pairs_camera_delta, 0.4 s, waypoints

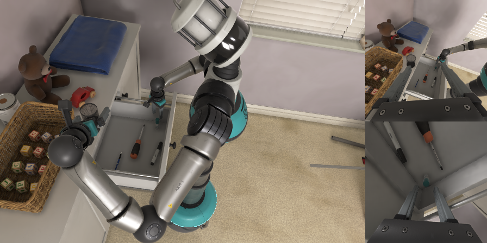R -136 -39 1356, -8 59 80, -73 -59 35, 40. L -271 -20 753, -8 -37 93, 96 -29 -3, 80. Camera 1199, 10 -60 -79

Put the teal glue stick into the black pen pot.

R: position x=-2 y=+36 z=+51 rotation rx=+0.5 ry=-0.7 rz=-1.2 grip=-4 | L: position x=+0 y=+0 z=+0
